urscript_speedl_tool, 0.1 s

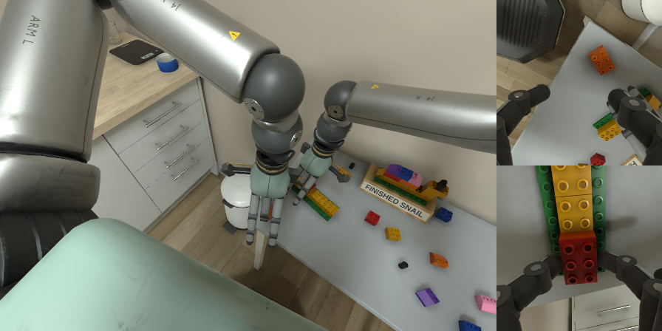R 190 569 366, -4 100 -3, -75 -5 -66, 30, tips 0 -24 144, 23 86 142, 0 23 147, -23 80 145. L 43 454 240, 0 100 0, 17 0 98, 54, tips 0 37 145, 23 -103 129, 0 -35 147, -23 -103 129. Base. Camera 624, 0 80 61, 100 0 0

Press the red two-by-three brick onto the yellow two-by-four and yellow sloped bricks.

speedl(in_tool([0.066, -0.012, -0.089, 0.00, 0.01, 0.09]), a=5) # right
rq_move(174) # right
set_thumb([0.000, -0.051, -0.003]) # right
set_index([0.000, 0.048, -0.039]) # right
set_middle([0.000, 0.053, -0.001]) # right
set_ring([0.000, 0.074, -0.042]) # right
speedl(in_tool([-0.014, 0.033, 0.091, 0.09, -0.01, -0.41]), a=5) # left
rq_move(146) # left
set_thumb([0.000, 0.000, 0.000]) # left
set_index([0.000, 0.000, 0.000]) # left
set_middle([0.000, 0.000, 0.000]) # left
set_ring([0.000, 0.000, 0.000]) # left
set_base([0.000, 0.000, 0.00])
